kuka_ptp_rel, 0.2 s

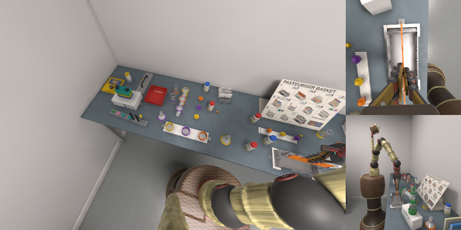R joints 54 24 24 87 -2 43 36, 386 -510 136, 0 -4 -100, -100 -2 0, 2. Torso joints 283. Base. Camera 37 204 896, 45 15 -88, 30 -95 0

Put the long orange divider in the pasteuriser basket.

PTP_REL {A1 -0.04, A2 0.84, A3 0.83, A4 0.04, A5 -0.28, A6 -1.95, A7 0.37}
GRIP(0.3)
